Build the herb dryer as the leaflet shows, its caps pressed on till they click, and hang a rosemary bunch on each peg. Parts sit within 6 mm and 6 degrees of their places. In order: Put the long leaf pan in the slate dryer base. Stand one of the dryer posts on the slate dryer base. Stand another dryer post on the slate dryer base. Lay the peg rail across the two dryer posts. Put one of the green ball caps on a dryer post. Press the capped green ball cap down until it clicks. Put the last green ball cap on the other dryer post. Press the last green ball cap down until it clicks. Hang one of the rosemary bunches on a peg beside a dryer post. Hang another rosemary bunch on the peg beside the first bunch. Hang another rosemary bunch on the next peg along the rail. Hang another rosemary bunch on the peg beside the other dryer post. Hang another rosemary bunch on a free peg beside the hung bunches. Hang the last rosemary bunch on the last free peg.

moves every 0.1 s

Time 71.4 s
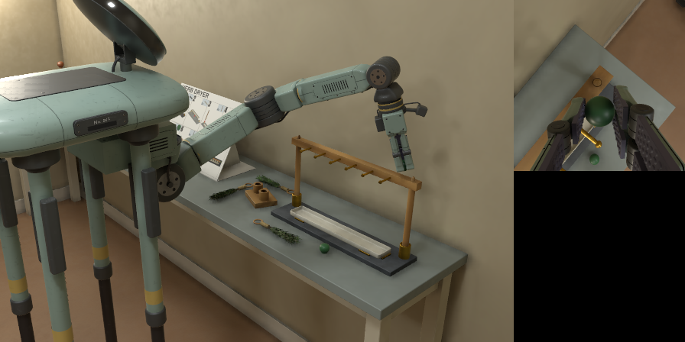C523 R597646607530595495485500401028e504622649

hold
hold
R510505499
R519509498
R520513497500499500500
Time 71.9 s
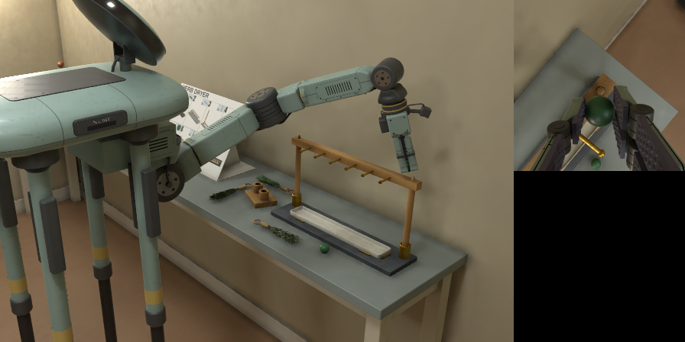C523 R600647607530595496485500401028e506623646

R514513498
R507513499
R502511499
R500507500
hold
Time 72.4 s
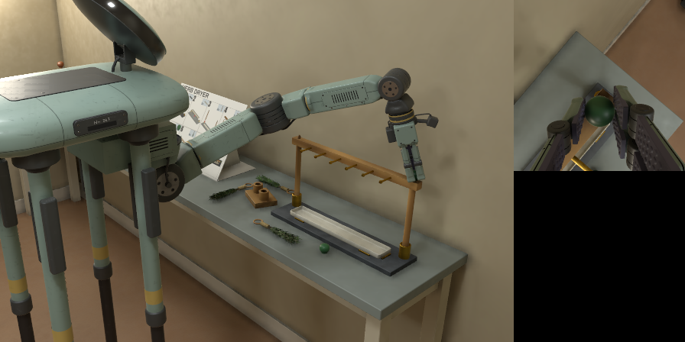C523 R604653607530595496486501401028e508625645

hold
hold
R500501500500500500510
R500501500500500500508
hold
hold
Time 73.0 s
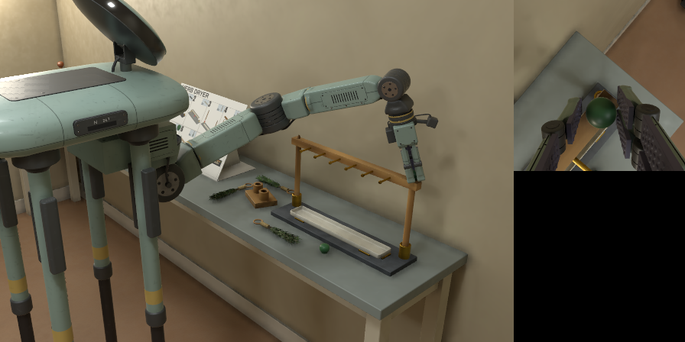C523 R604653607530595496486501401036e508626645

R499496500
R496491501
R494487501500500500486
R494488501
R496492500500500500480
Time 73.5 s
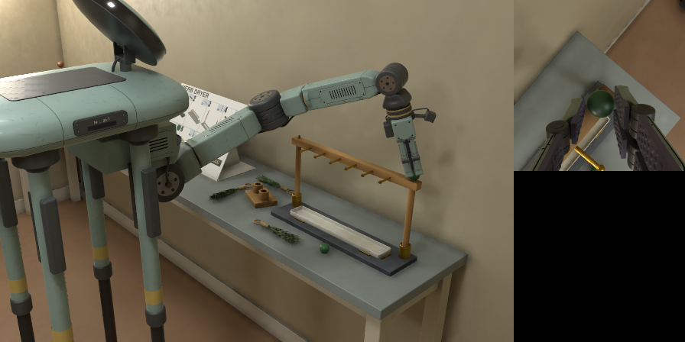C523 R602649607531595496486500401026e507623646

R498498500
R500503500
R501506500
R501509500
R502511501500500500500
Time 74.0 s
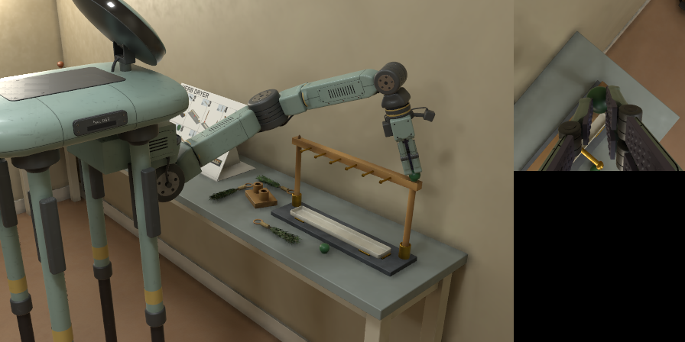C523 R602649607531595496486500401013e507624646

R502514501
R503515501
R503516501
hold
R502512501
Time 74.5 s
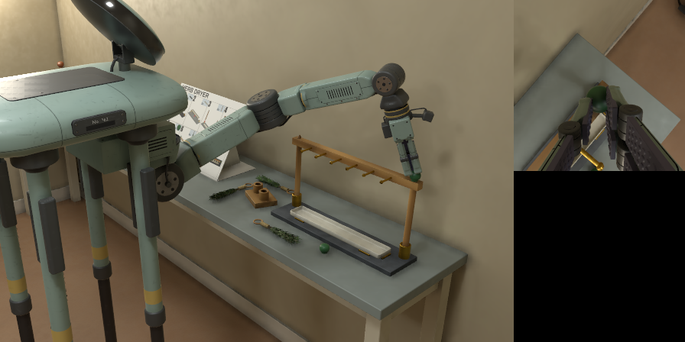C523 R602649607533594496486500401014e507624647

R501505501
R500501501500500502504
R500498500
R500497500500500501524
hold
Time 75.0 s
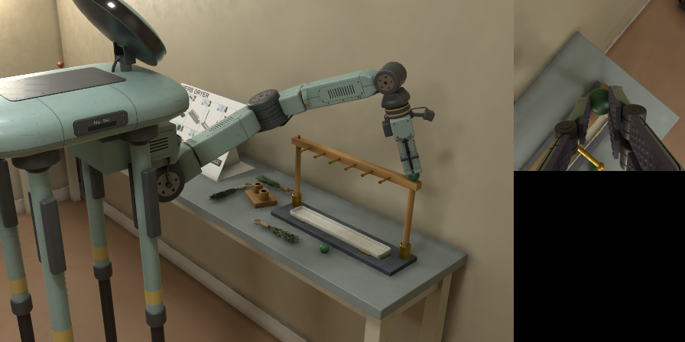C523 R602649607531595496486500401021e507623646

hold
hold
hold
hold
R501503500
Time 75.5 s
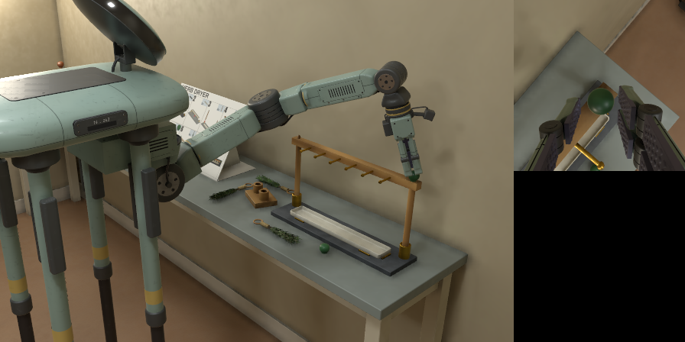C523 R602649607531595496486500401039e507623646

R504509499
R506512499
R506511499
R504506499
hold
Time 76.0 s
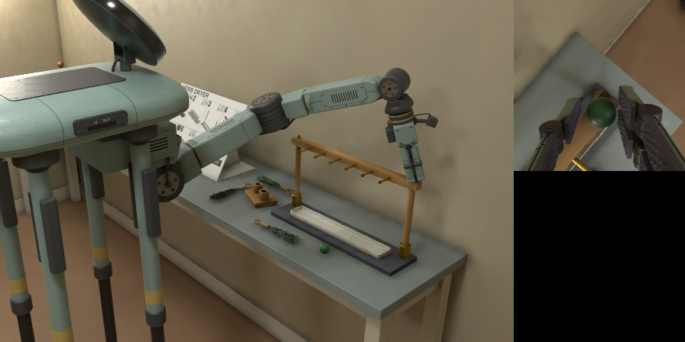C523 R604653607531595496486500401039e508625646

hold
R500500500500500500496
hold
R500501500500500500484
hold
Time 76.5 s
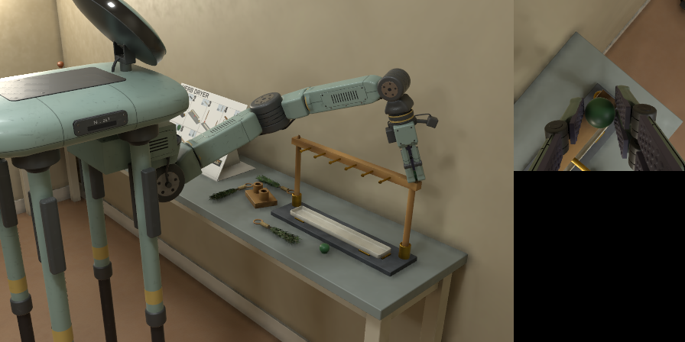C523 R604653607531595496486500401029e508625646

hold
hold
hold
hold
R501500500500500500490
R501497500
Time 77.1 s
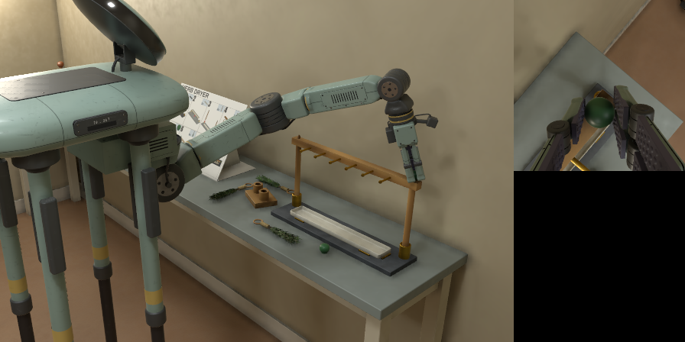C523 R604653607531595496486500401028e508625645

R500495500
R499495500
hold
hold
hold
R500503500
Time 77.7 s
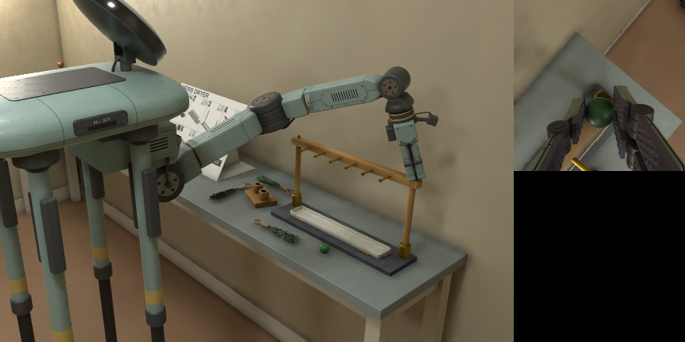C523 R604652607531595496486500401028e508625645

R500506500
hold
R500502500500500500514
hold
hold
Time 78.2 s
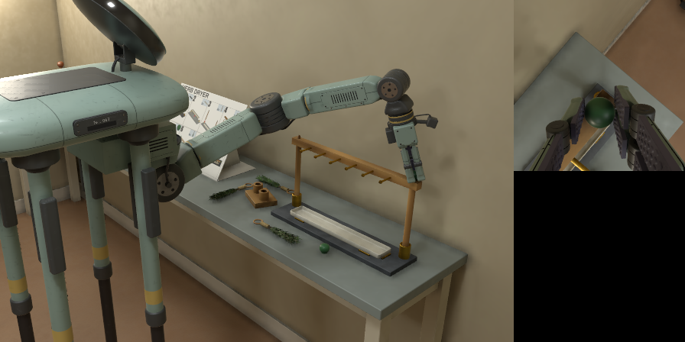C523 R604654607531595496486500401032e508626646

R500500501
hold
hold
R499498500
R496489500
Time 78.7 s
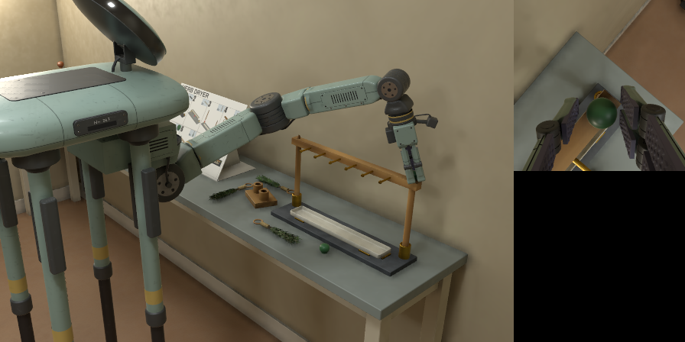C523 R604653607531595496486500401042e508626646

R492478501
R489474501
R484478500501499499503
R473489497501498497500
R461500494501498496504
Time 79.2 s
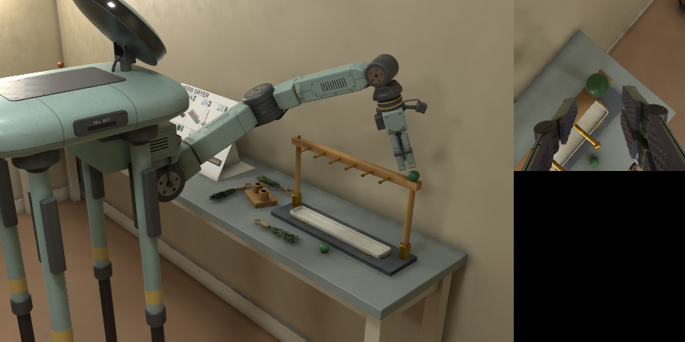C523 R594644606534594497487502401046e503620649

R450513493501497495500e476512542
R446521492501496495500e478520540
R447529494500496496500e477520537
R448535498500496498504
R455543504499496500500
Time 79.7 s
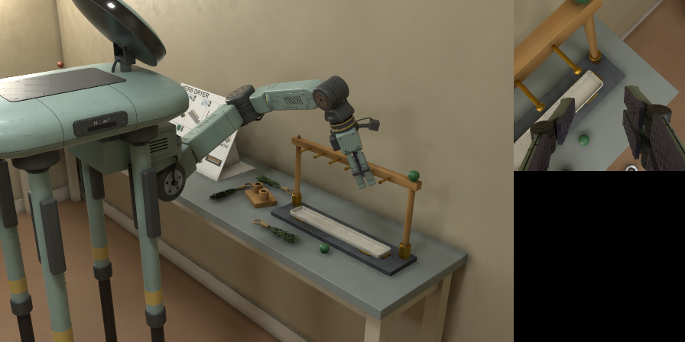C523 R568657603541591501494504400050e490627669

R463549511499496502500
R468554517498496504500
R472555520498496505500
R474553522498497505500e479529521
R475552523499496505500e478529520
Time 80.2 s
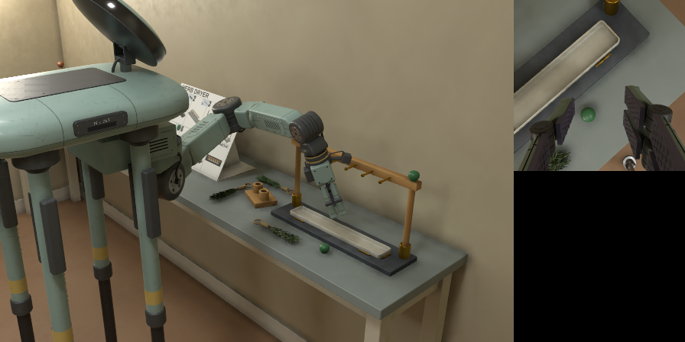C523 R553684613536593501501501400050e478639682

R478545520499497505500e480525516
R483537516499497505500e483521513
R490520510
R496507504
hold
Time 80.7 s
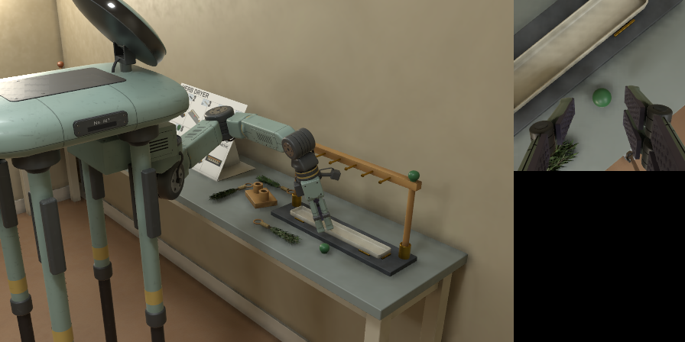C523 R546696618531595502504500400050e471648688

hold
hold
R500512499
R500524498
R500530498
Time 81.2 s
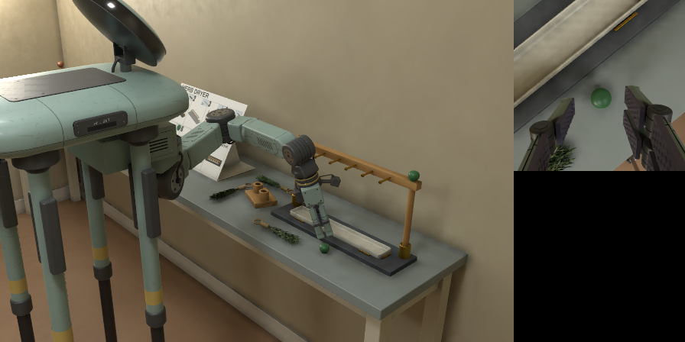C523 R547702618531595502504500400050e472650688

R502528498
R503526499
R504523499499500500500
R504519500
R504515500
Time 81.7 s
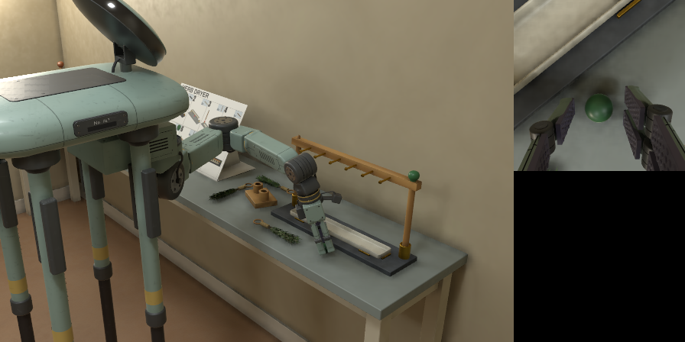C523 R548714617531595501504500400050e473656687

R503509500
hold
hold
R500500500500500500472
hold
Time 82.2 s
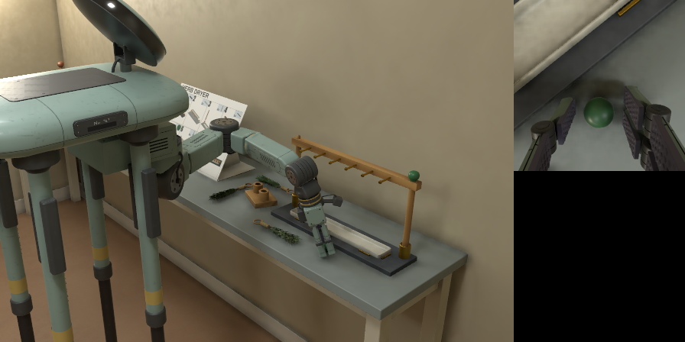C523 R549716617531595501504500400049e473657687

hold
hold
hold
hold
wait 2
R500500500500500500490
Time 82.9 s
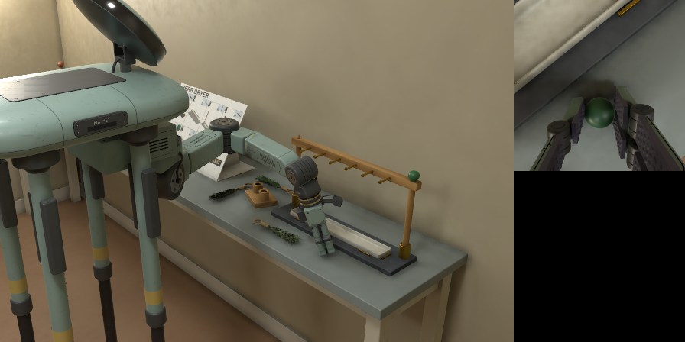C523 R549716617531595501504500400028e473657687

hold
hold
hold
hold
R500488500
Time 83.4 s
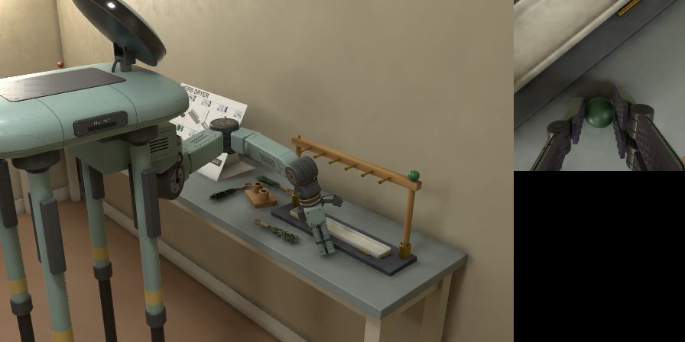C523 R549716617531595501504500400028e473657687

R499475500
R498466502501500500500
R496463506501501499500
R490458516503502497500
R484452524504503496500
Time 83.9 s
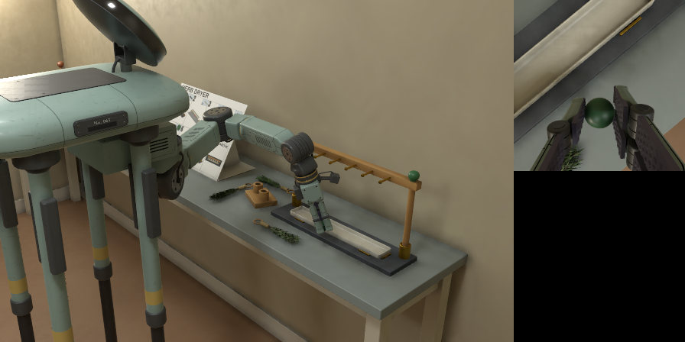C523 R546697622534594503503503400028e469649688

R479449529505503495500
R478450531505503495500e459484511
R477450532505503496500e459487509
R478450532504503497500
R479450533503503499500
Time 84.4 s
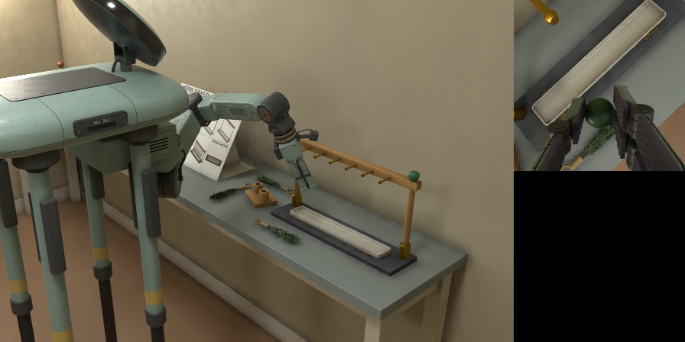C523 R535673636541591508498510400028e448640693

R480451536502503500500
R482454540501503502500
R485458545499503503500
R489465552498503505500e475490498
R493473557497503505500e477489497
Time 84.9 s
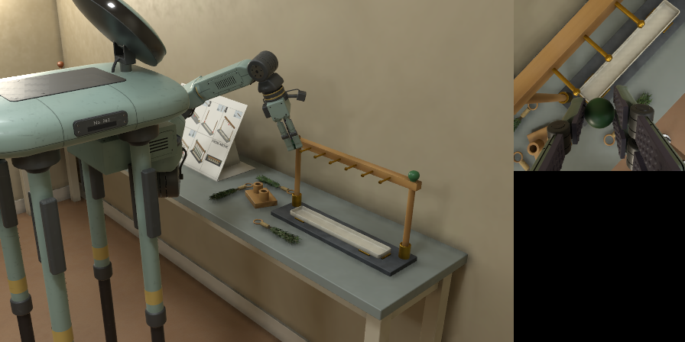C523 R526651657538592505492509401028e433636693

R496483560496503505500e482491497
R499490561495503505500e487491497
R501496556496503504500e495494498
R502499544497502503500
R502500525498501502500
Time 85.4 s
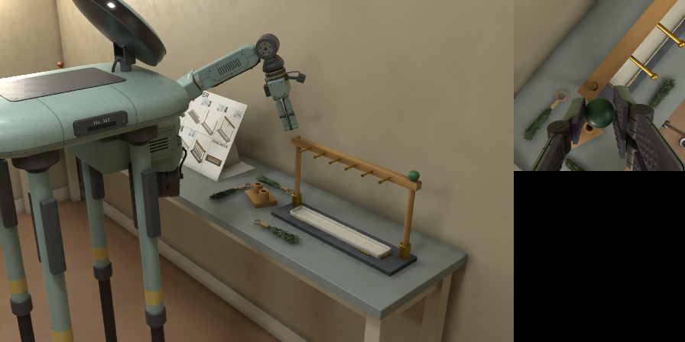C523 R525645687531595495486499401028e428632692

hold
R501501500501500500500
hold
R501501500
R509505498
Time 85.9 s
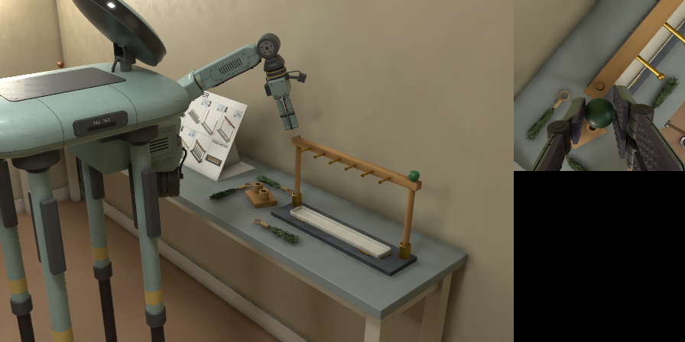C523 R526646688530595495485500401028e429633692

R518509496
R519513496
R513513497500499499500
R506512498
R501510499
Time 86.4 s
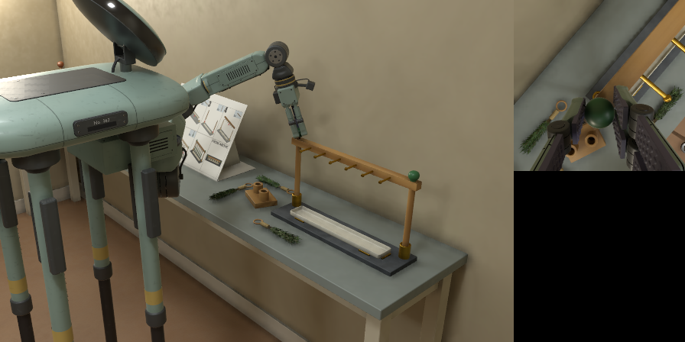C523 R533652686531595496486500401028e434634693

R500507500
hold
hold
R500501500
R500501500500500500510
R500501500500500500508
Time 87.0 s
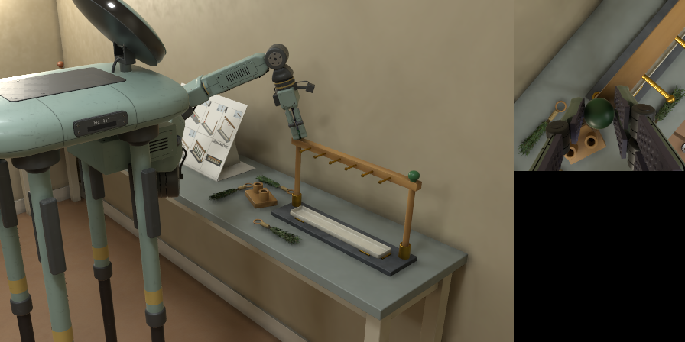C523 R533653686531595496486500401030e433635693

hold
hold
R499499500
R497494501
R494489501501500500486
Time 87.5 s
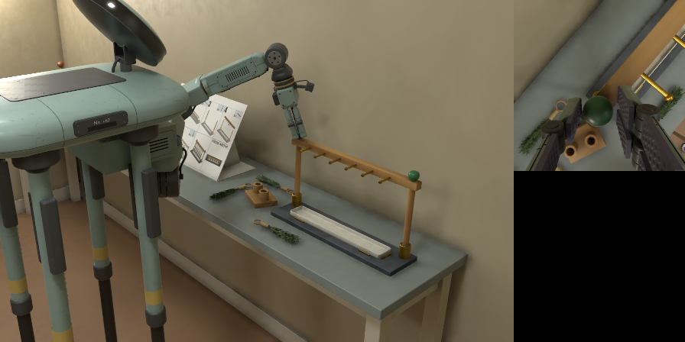C523 R532652686531595496486500401035e433635693

R493487501
R494490501500500500480
R497495501
R499501500
R500505499
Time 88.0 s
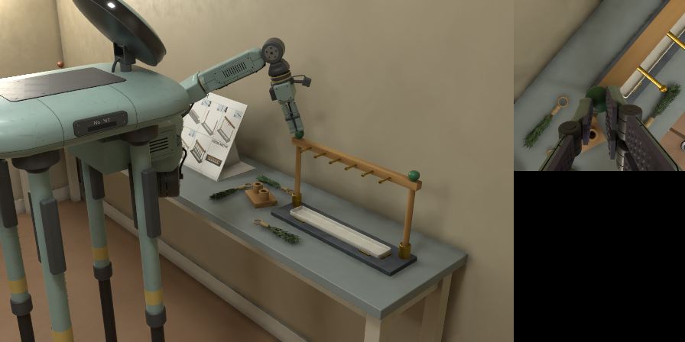C523 R530649687531595496486500401013e431633693

R501507500
R502510500
R502513500
R502515500
R503517501
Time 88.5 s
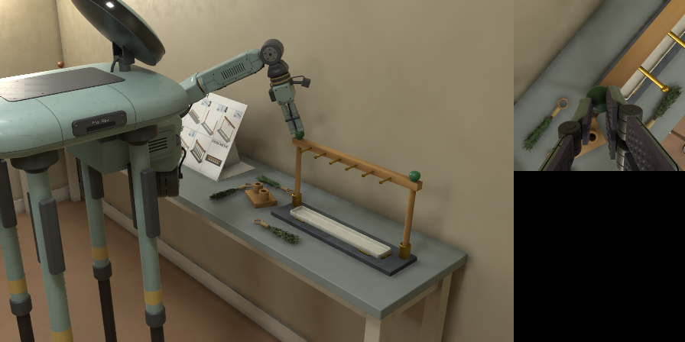C523 R530649686533594497486501401014e431634693

hold
R502516501
R501510501
R500504501500500503504
R500501501
R500499501500500501524
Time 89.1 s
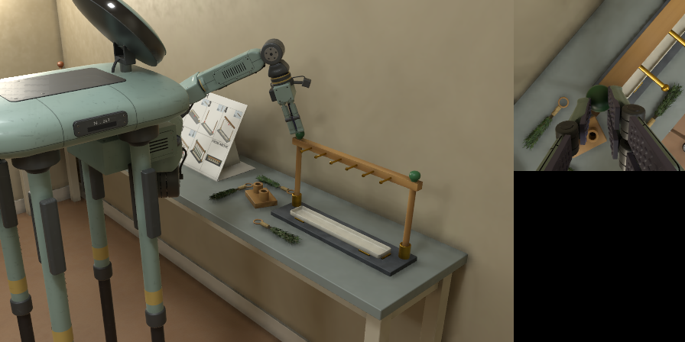C523 R530649687532595497486501401017e431634693

R500498500
hold
hold
hold
hold
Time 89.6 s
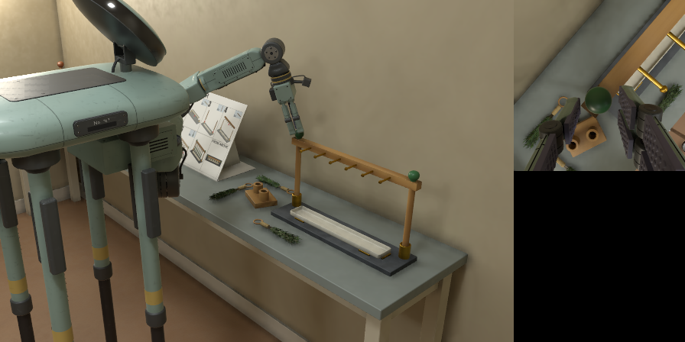C523 R530649687531595497486501401039e431633693

R500501500
R503506500
R505511500
R507512499
R506509499
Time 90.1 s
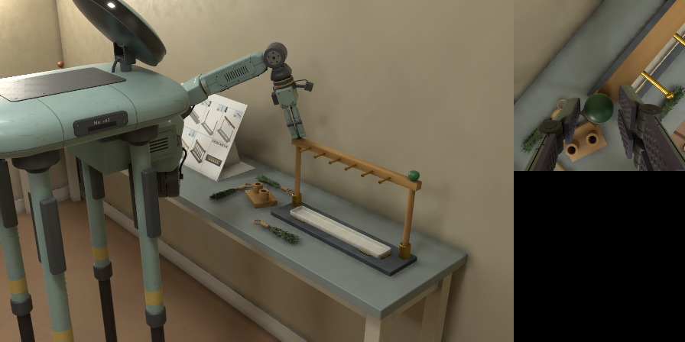C523 R532652686531595497486501401039e432635693

hold
hold
hold
R500500500500500500496
R500501500
R500501500500500500483
